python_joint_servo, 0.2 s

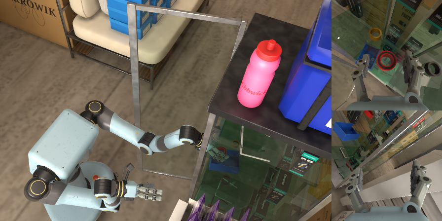R joints 81 -22 119 8 -111 120, 618 -48 353, 83 49 -27, 50 -45 74, 104. L joints 101 -6 66 154 101 27, 794 274 317, 69 36 -63, 56 -82 14, 79. Torso joints 115. Camera 821 -520 1629, -22 54 -81, 90 43 4
right.servo_j([1.411, -0.388, 2.083, 0.134, -1.932, 2.094])
right.gripper.move(0.104)
left.servo_j([1.763, -0.099, 1.150, 2.685, 1.766, 0.471])
left.gripper.move(0.079)
torso.move(0.115)

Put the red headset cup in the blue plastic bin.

left.servo_j([1.765, -0.099, 1.144, 2.686, 1.765, 0.472])
left.gripper.move(0.039)
